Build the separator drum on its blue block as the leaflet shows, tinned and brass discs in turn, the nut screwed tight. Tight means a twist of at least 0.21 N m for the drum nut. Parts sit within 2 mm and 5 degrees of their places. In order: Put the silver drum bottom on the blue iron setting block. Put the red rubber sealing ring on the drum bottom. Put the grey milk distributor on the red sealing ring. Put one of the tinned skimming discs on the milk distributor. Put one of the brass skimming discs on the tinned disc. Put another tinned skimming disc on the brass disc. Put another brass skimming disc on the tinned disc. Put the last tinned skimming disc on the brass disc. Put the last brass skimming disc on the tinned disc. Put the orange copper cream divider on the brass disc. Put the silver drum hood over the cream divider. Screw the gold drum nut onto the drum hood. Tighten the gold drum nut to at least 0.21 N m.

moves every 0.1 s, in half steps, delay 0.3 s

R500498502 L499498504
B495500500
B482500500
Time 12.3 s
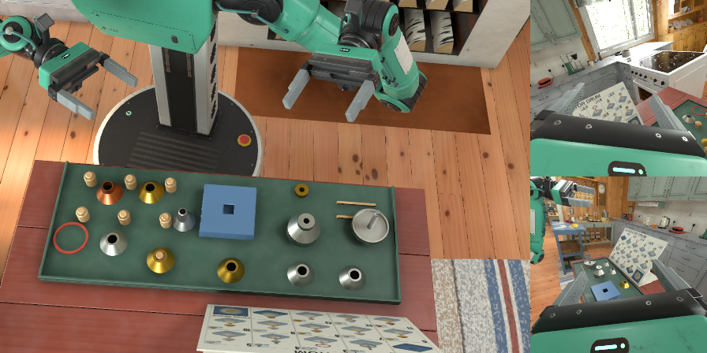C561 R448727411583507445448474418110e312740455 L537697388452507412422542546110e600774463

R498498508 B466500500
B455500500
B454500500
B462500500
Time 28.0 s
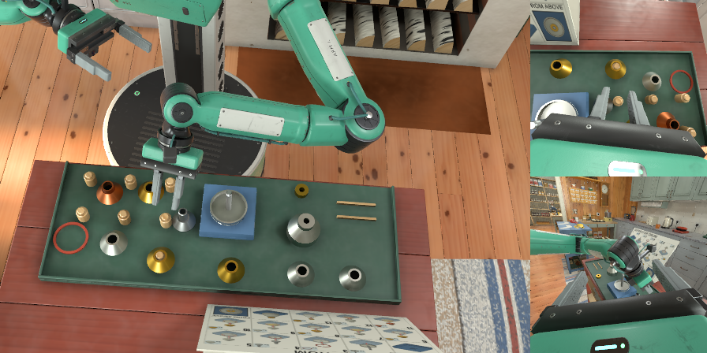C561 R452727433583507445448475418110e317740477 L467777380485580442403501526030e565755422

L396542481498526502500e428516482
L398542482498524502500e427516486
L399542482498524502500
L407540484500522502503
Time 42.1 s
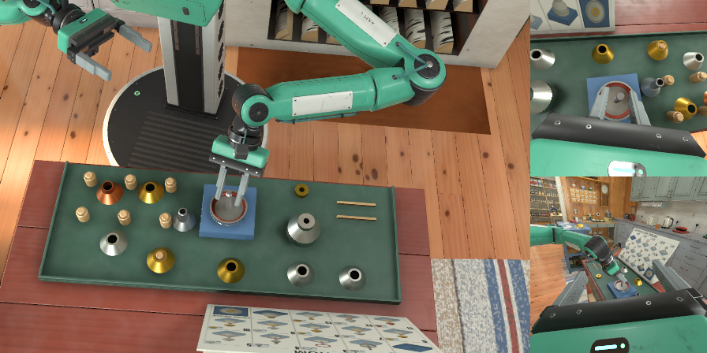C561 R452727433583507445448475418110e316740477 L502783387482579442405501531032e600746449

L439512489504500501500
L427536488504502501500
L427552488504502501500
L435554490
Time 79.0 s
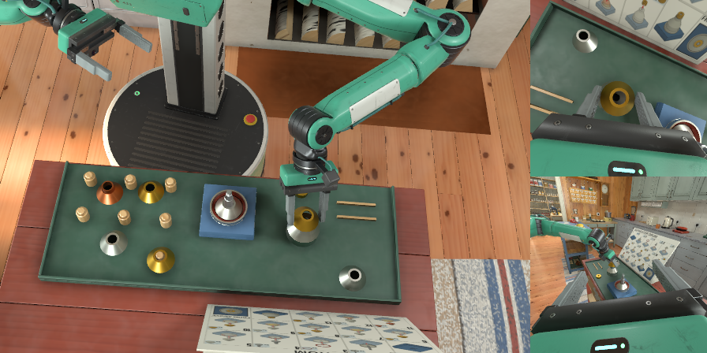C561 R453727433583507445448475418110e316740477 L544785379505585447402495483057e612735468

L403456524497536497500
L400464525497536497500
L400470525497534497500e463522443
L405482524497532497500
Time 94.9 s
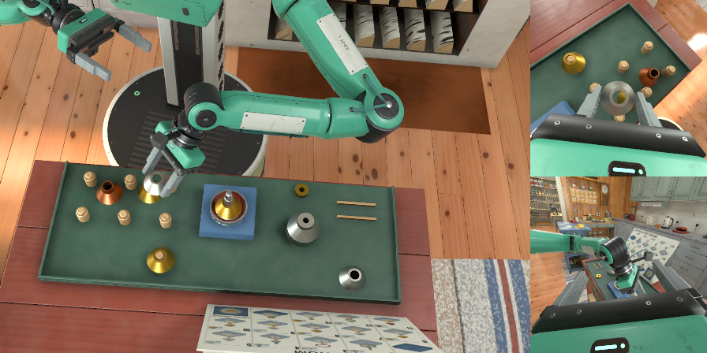C561 R452727433583507445448475418110e316740477 L465778394456581463435500576056e579754430

L587478486500460500500
L589484487500460500500
L584490490498464498500
L563500493500476498500
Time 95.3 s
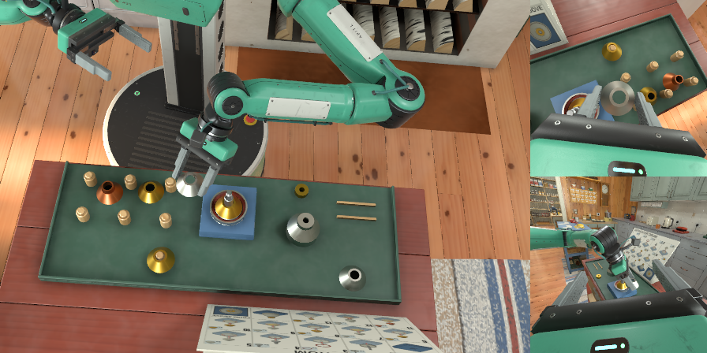C561 R452727433583507445448475418110e316740477 L483773391468582452416500555056e589750438

L538508496500488500500
L517508498
hold
hold
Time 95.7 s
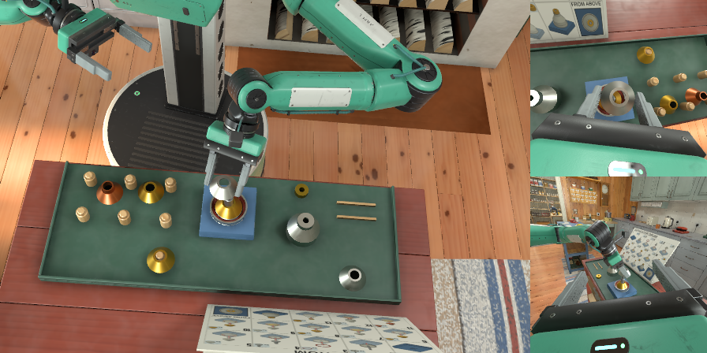C561 R452727433583507445448475418110e316740477 L500771388481582445406500533056e597746446

hold
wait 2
L497498503e497492495
Le497492495
hold
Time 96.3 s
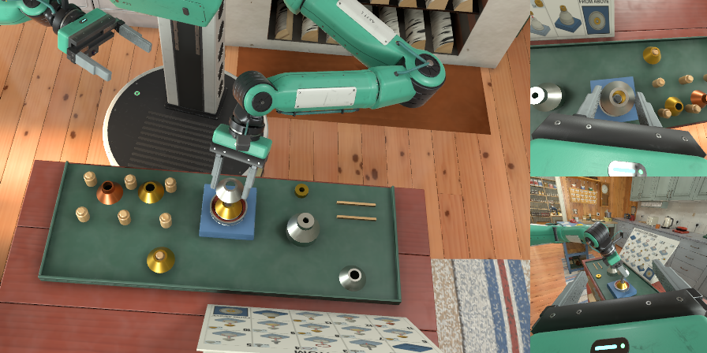C561 R452727433583507445448475418110e316740477 L502773388482582445405500531056e599745448

hold
L500510502
L500522502498500498500
L500536502
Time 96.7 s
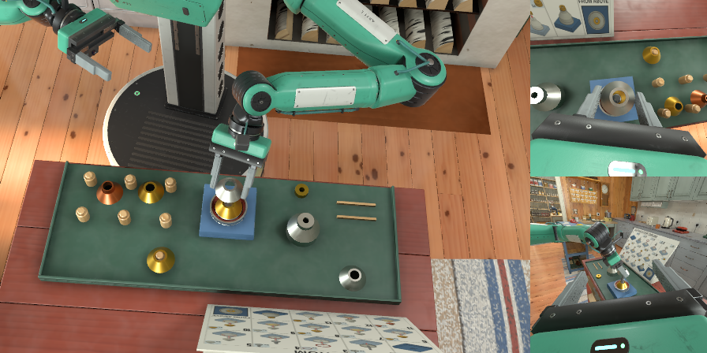C561 R452727433583507445448475418110e317740477 L502773388482582445405500531056e599744447

L498544502
L500550502
L500546502
L499540504
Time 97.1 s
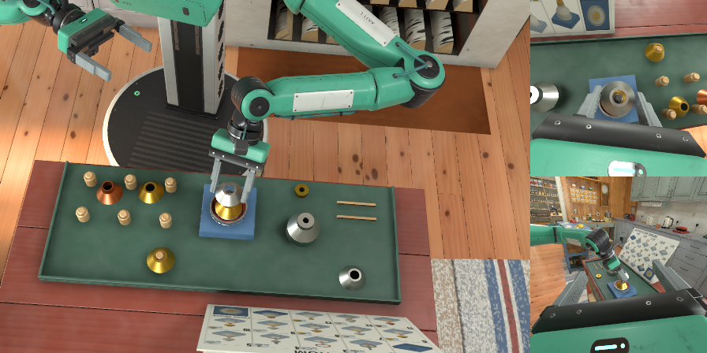C561 R452727433583507445448475418110e316740477 L502779388483581445405501531056e599746448

L499532504
L500522502
L500512502
hold
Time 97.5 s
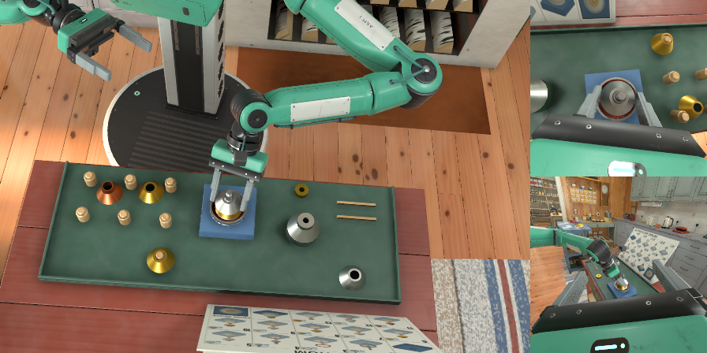C561 R452727433583507445448475418110e316740477 L502787388483581445405501531056e599749449

L500500502500500500510
L500498502500500500507
hold
hold
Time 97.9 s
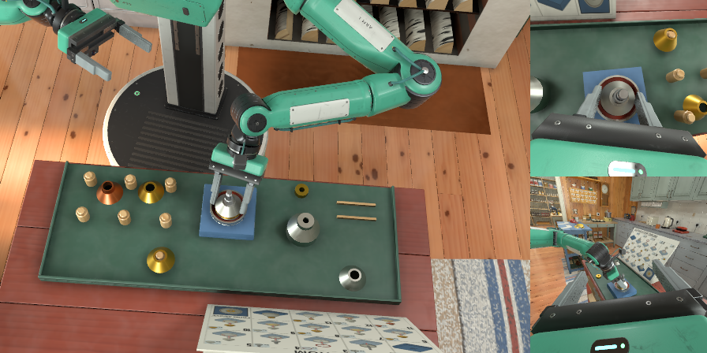C561 R452727433583507445448475418110e316740477 L502791388483581445405501531056e599751450

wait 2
L501484506
L501468515500502500500
L498446526501506504500
L490430537504510511500
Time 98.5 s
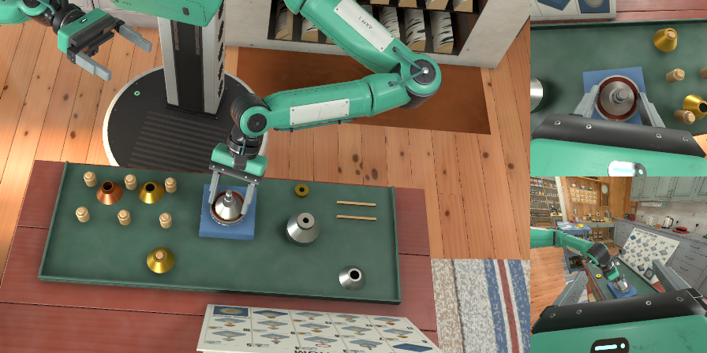C561 R452727433583507445448475418110e316740477 L502791388483581445405501531063e599751450

L473432541505512515500
L453446537503514515500
L428470531504516517500e474506468
L410490527504516517480e464526457
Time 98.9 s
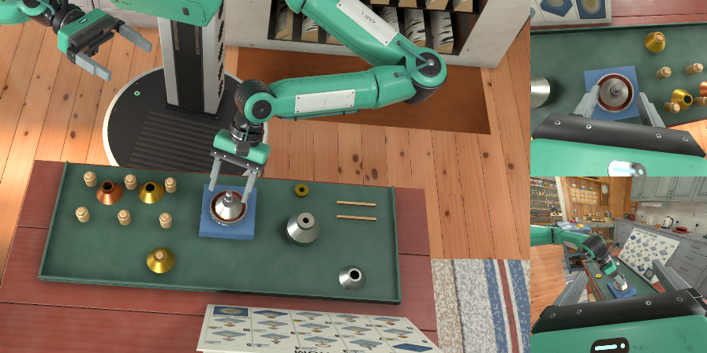C561 R452727433583507445448475418110e316740477 L502781392477581446406497535063e601746452

L401510523504518519500e453540455
L400524519506518522472
L401538513506518522500
L406546510504518521486
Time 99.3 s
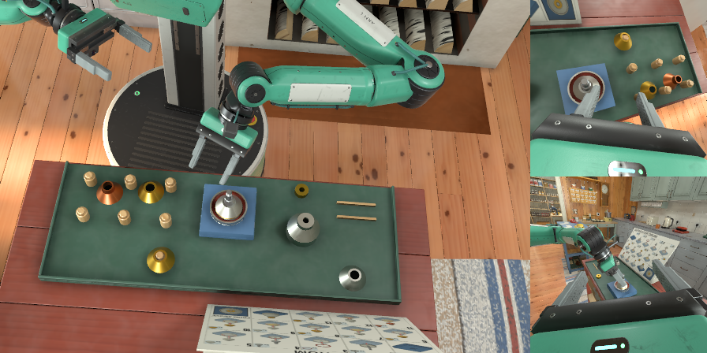C561 R452727433583507445448475418110e316740477 L488774399462579452412485544051e597747446

L414554510504518519500
L427554507504518519500
L452546504501512513500
L475534503501506506500
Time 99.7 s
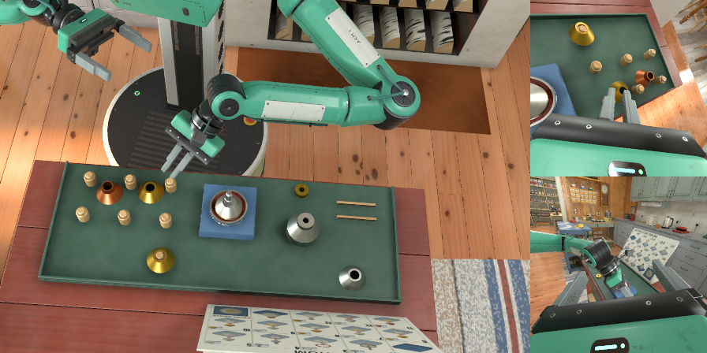C561 R452727433583507445448475418110e317740477 L467782401445574461421471555009e587759439

L491518502
hold
hold
hold
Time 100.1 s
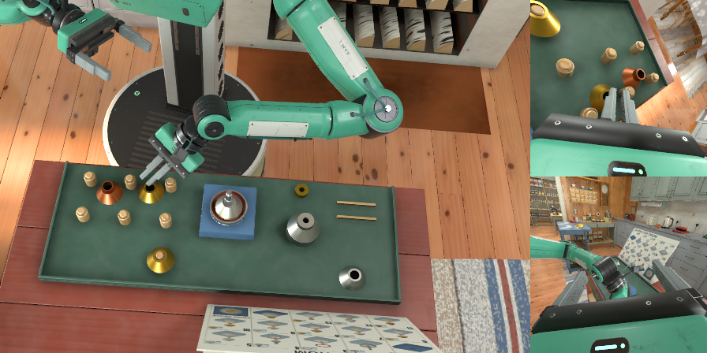C561 R452727433583507445448475418110e317740477 L456791402436569467430463560009e581767439

hold
L500508500
L498516500e498502502
L495522503e496506501
L492520507e494510501
L494516507
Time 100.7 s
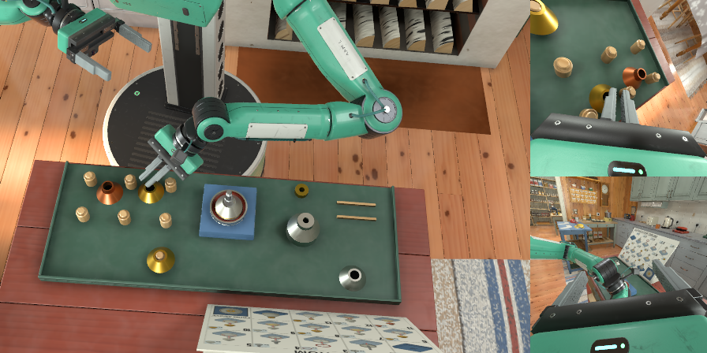C561 R452727433583507445448475418110e316740477 L456793402435569468430463561009e581768439

L497510503
hold
hold
L500502502500498500491
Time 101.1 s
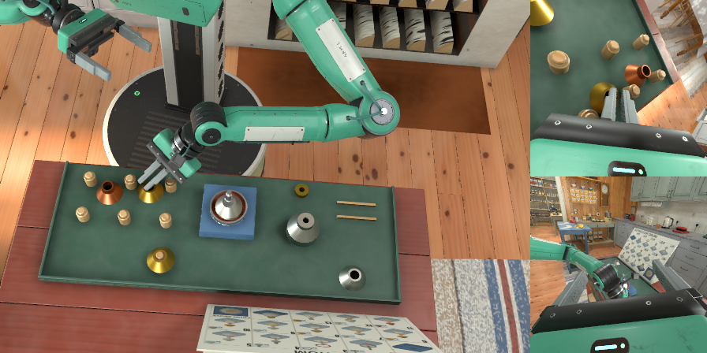C561 R452727433583507445448475418110e316740477 L455797403435569468430463561009e580770440

hold
hold
hold
hold
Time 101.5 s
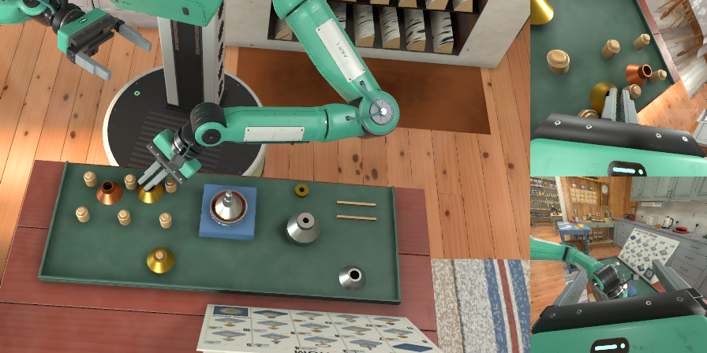C561 R452727433583507445448475418110e316740477 L454798403435569467430463561008e580770440

L502500502
L502498502
L500494502
L500492502
L500490502
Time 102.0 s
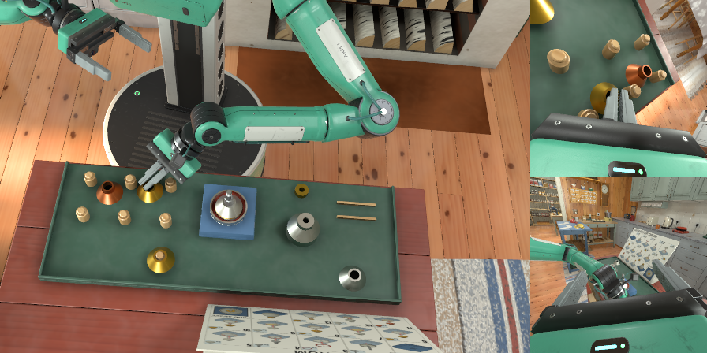C561 R452727433583507445448475418110e316740477 L454798403435568467430462560004e580770440

L502490502
L502492502
hold
hold
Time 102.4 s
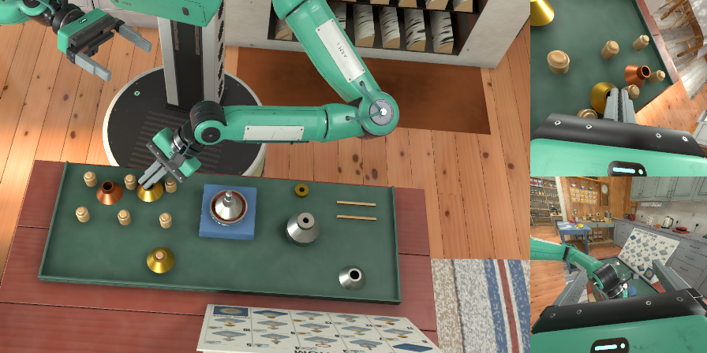C561 R452727433583507445448475418110e316740477 L454797403435569467429463560004e580770440

hold
L500484502
L498470502500502500500
L493458503500512500500
L485456505502522500500
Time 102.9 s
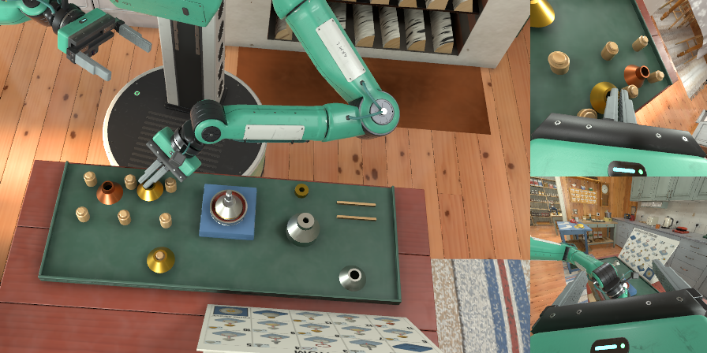C561 R452727433583507445448475418110e316740477 L455796403435569467429463560004e580770440

L475456503502530500500
L463462500502534500500
L453470500504534501500
L449480499504536501500e452486459
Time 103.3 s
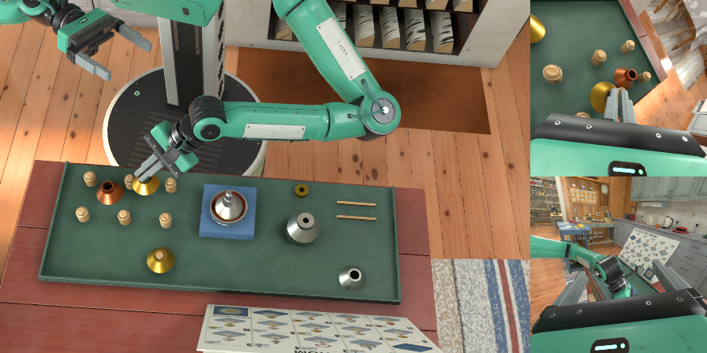C561 R452727433583507445448475418110e317740477 L452788403432569475436462567004e580766437

L447494499502536500500
L449506497502534500500
L457520501502534500500
L465530503502534502500
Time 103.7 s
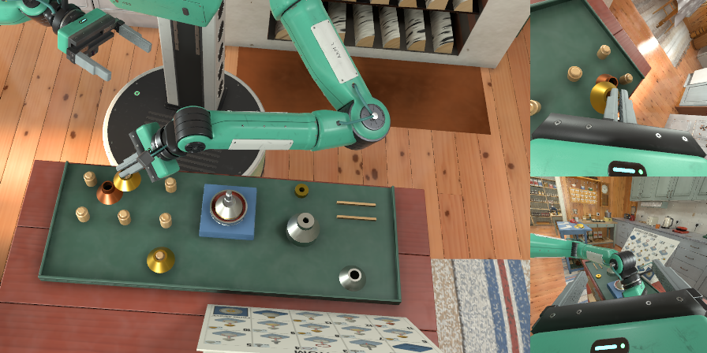C561 R452727433583507445448475418110e317740477 L443782402428569494455460580004e572762429

L479536504502528500500
L491534502502520500500
L498526502
L500518502
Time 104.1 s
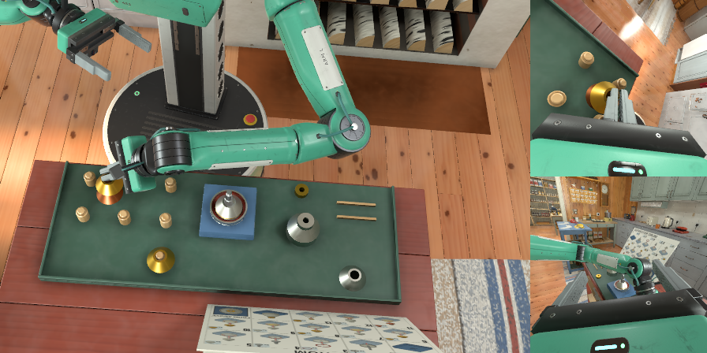C561 R452727433583507445448475418110e317740477 L434788402428568513476458588004e561764424

L502508502
L502502502500500500510
L502498502500500500505
L500498502
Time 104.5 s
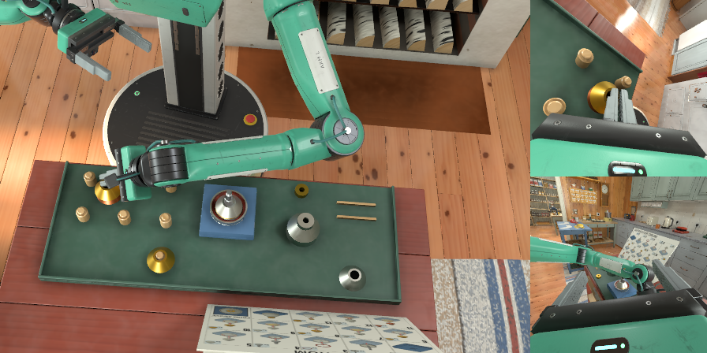C561 R452727433583507445448475418110e317740477 L433793402429568518482458589004e559767424

hold
L500498502
L502490502498500500500
L502484502496500499500
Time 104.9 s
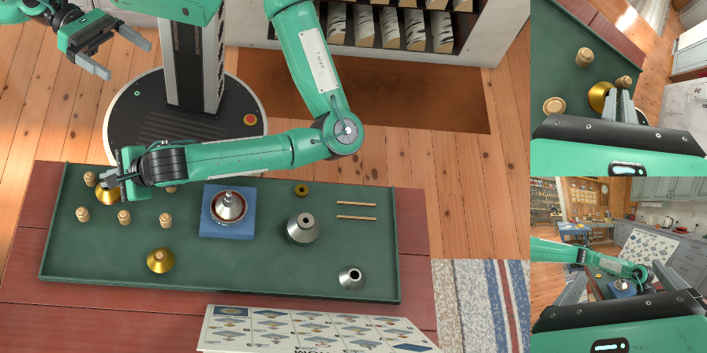C561 R452727433583507445448475418110e316740477 L433793402429568518482458589008e559767424

L502486500487502495500
L503492497478502489500
L501496494470502487500
L501498496468502487500
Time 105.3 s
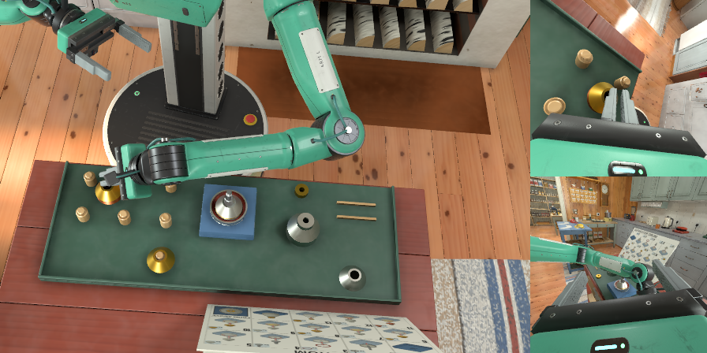C561 R452727433583507445448475418110e316740477 L433791402430569517482460590008e559767423

L503498495466502486500
L501498494468500487540
L501498496474500488540
L500498498481500492540
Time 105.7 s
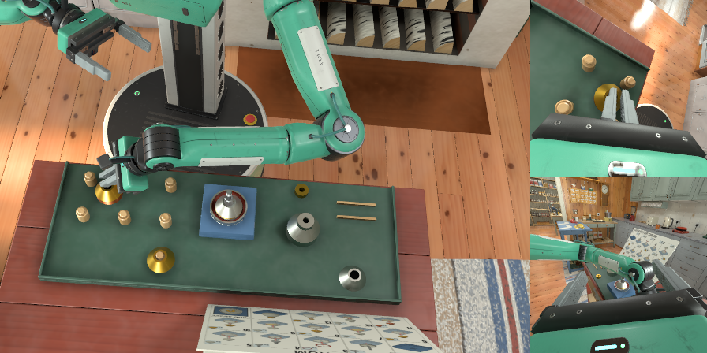C561 R452727433583507445448475418110e317740477 L434791401437578502481481596008e558762421

L500498498489500495526
hold
hold
L502498502
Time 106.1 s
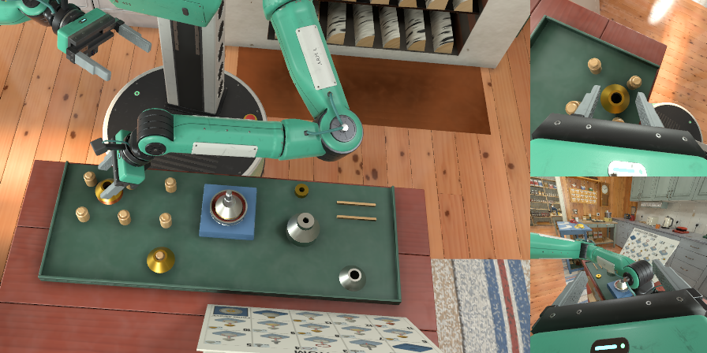C561 R452727433583507445448475418110e317740477 L434791400443581489480499598068e556759419

hold
hold
L502500502
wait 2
L502498502
hold
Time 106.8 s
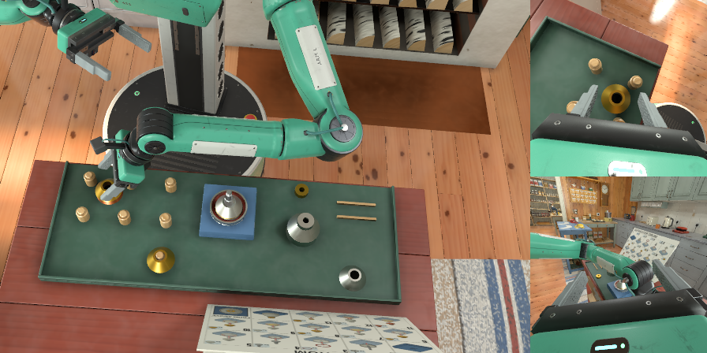C561 R452727433583507445448475418110e317740477 L434791400443581488480500598068e556759419

hold
L500510500
L500522500
L500530502
L500530502
L500524502
L502514502
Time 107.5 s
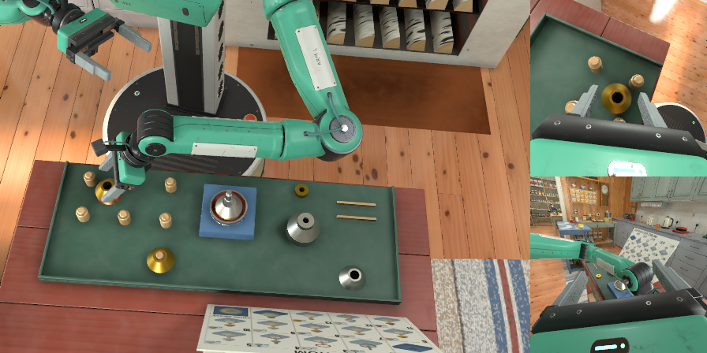C561 R452727433583507445448475418110e317740477 L434793400443581488480500598068e556760420

L502504502
hold
L500498500500500500460
L500498500500500500460
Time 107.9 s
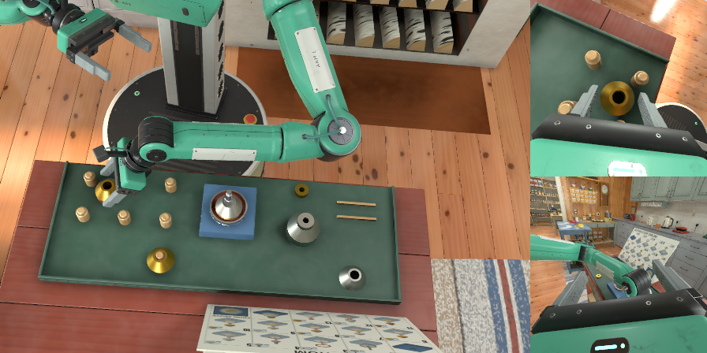C561 R452727433583507445448475418110e317740477 L434799400443581488480500598068e556763421

L500498502500500500460
L502498502500500500490
L502498502500500500490
L502498502500500500490
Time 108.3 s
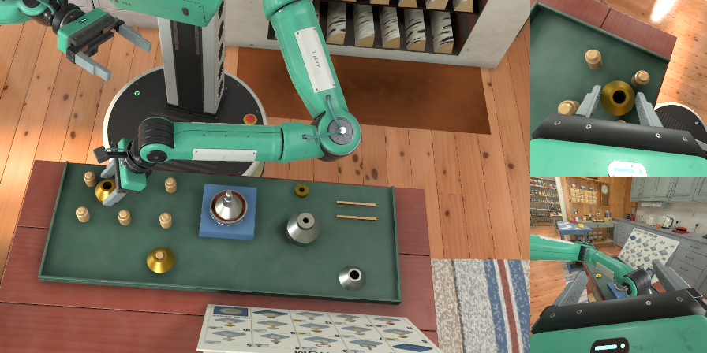C561 R452727433583507445448475418110e317740477 L434799399443581488480500598058e556763421

L500498502
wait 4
L502482502
L504466501e500478492
L515458499500496500500
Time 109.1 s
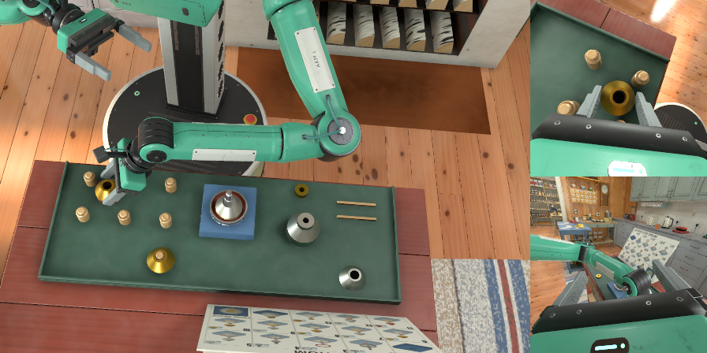C561 R452727433583507445448475418110e317740477 L434799399443581488480500598056e556763421

L529458496500492500500
L551456493500480500500
L568456488500468500500
L579460486500462500500
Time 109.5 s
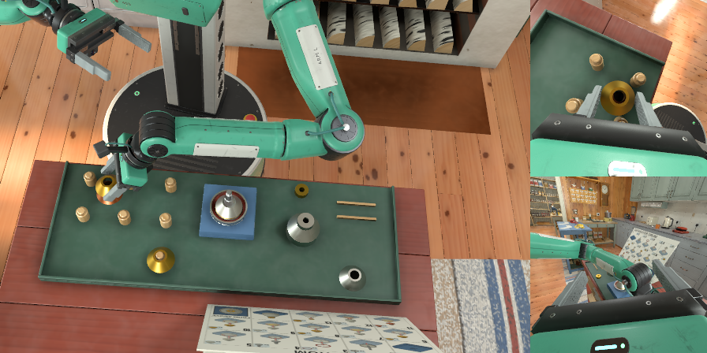C561 R452727433583507445448475418110e317740477 L436793399443581487478500598056e557760420

L581464487500460500500
L583466487500460500500
L583468485500460498500
L585470486500460498500
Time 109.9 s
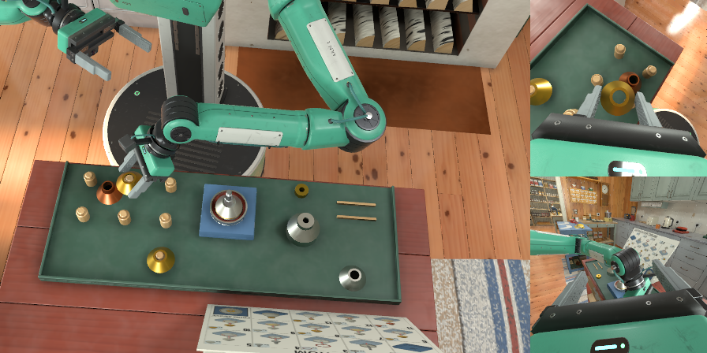C561 R452727433583507445448475418110e316740477 L450784396447581475457500590056e568755423

L585470486500460500500e550472531
L585474488500462500500e550472533
L587474486500462500500e546472535
L587476486500460500500
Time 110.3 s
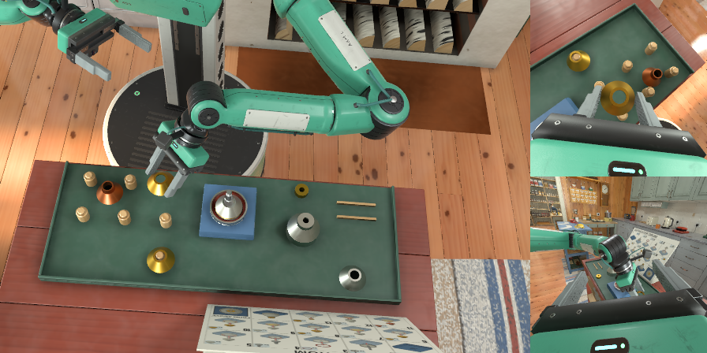C561 R452727433583507445448475418110e316740477 L468778393457582461432500574056e579751430

L587476486500460498500
L587482488500460498500
L584488490500464500500
L565502494500476500500
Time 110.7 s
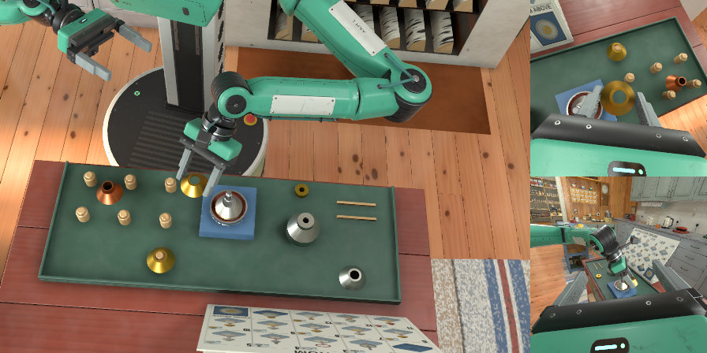C561 R452727433583507445448475418110e316740477 L486773390470581451414499552056e590745438

L540510496498488500500
L516508500
L502502500
hold
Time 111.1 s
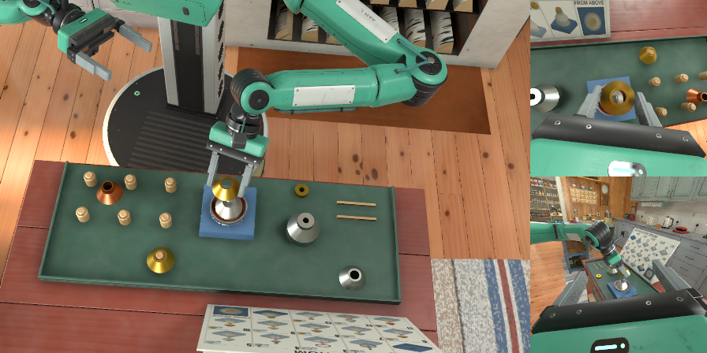C561 R452727433583507445448475418110e316740477 L501772388481582445405499532056e598742446

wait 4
L498496502
hold
hold
hold
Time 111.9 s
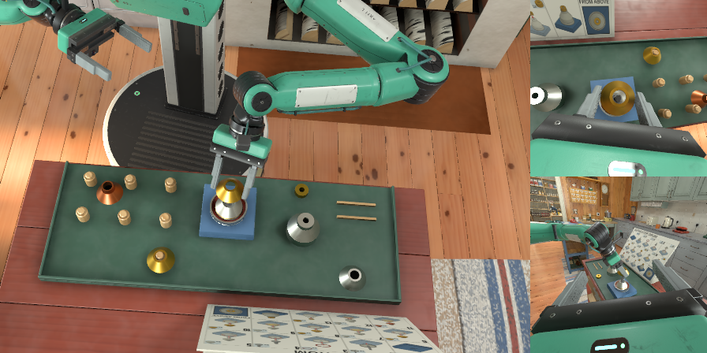C561 R452727433583507445448475418110e316740477 L503773388482581445405500531056e600742448

L499510504
L499522504
L499536504
L498544502
L498546502
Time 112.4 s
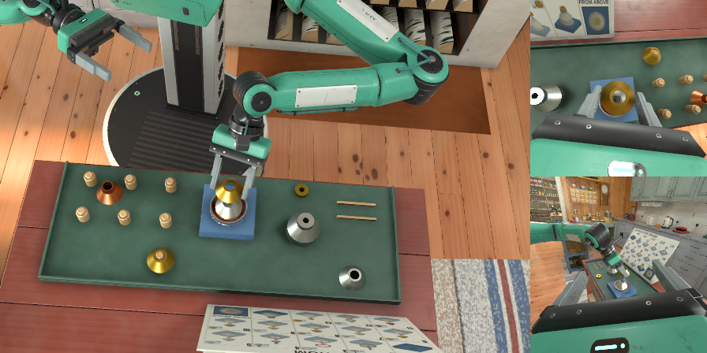C561 R452727433583507445448475418110e316740477 L502773388482581445405500531056e599742447

L500544502
L499538504
L499532504e502506502
L499522504
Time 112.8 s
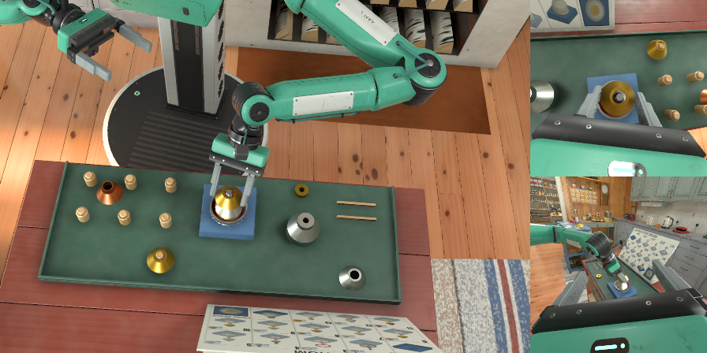C561 R452727433583507445448475418110e316740477 L502782388482581445405500531056e600745449

L500510502
L500504502
L500500502500500500510
L500498502500500500507
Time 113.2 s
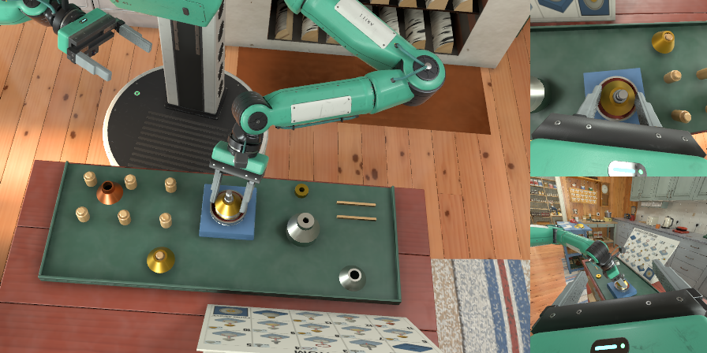C561 R452727433583507445448475418110e316740477 L502790388482581445405500531056e600747449

hold
hold
hold
hold
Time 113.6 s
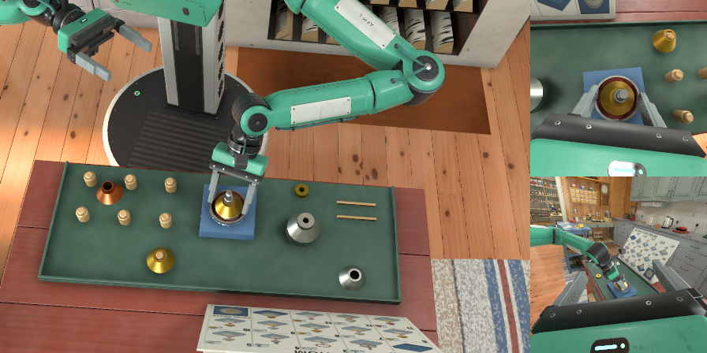C561 R452727433583507445448475418110e316740477 L502790388482581445405500531063e600747450

L500482502
L500462502
L504436499498498498500
L513418497499494496500
L530420486498488491500
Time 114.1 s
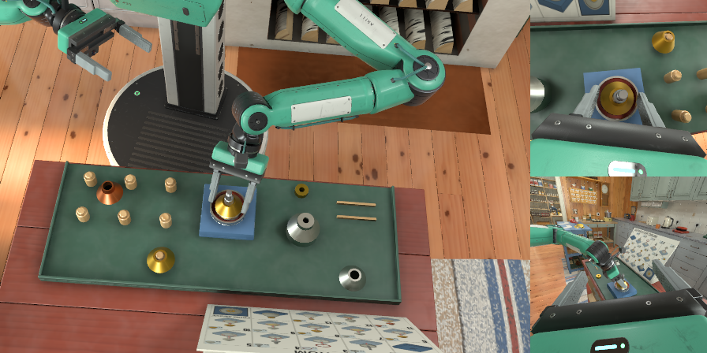C561 R452727433583507445448475418110e316740477 L502788388482581445405500531063e600747449

L550438476498484489500
L576464463497480487500
L594484455495478485500e520478523
L600504452495476485500e519480525
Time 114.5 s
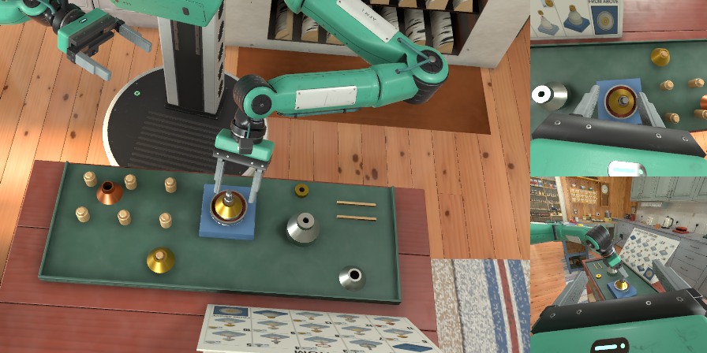C561 R452727433583507445448475418110e316740477 L507773386488581443403504526063e600742448

L601516450495474485486
L600526452495476485500
L598532454495476485476
L596536455495476485500
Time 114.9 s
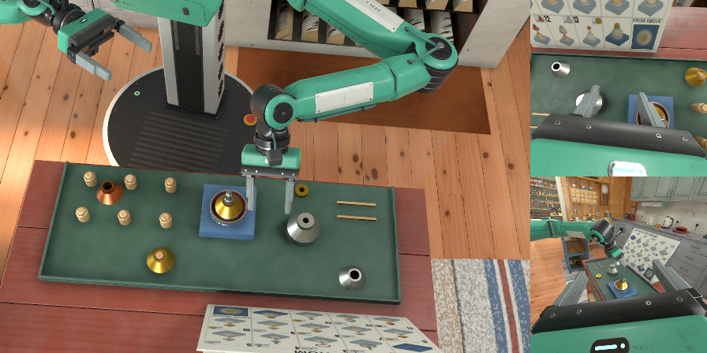C561 R452727433583507445448475418110e316740477 L526771376506580441402514510063e603738452

L594540455493476484485
L593542457493476484500
L593544459495476485492
L589546460495476485500
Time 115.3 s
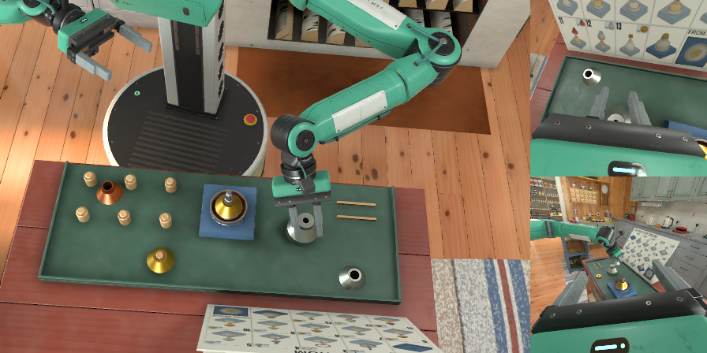C561 R452727433583507445448475418110e316740477 L547778366525577441404525492023e606738456

L580544462495478485500
L559534472496486491500
L538520484
L516508493
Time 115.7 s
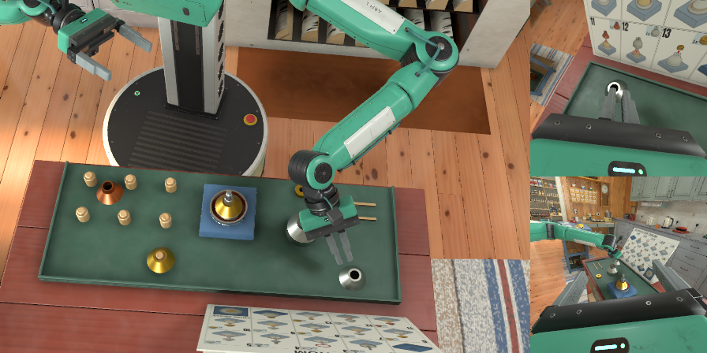C561 R452727433583507445448475418110e316740477 L566788357543571444410535475010e606740456

L504502499500500498500
hold
hold
hold
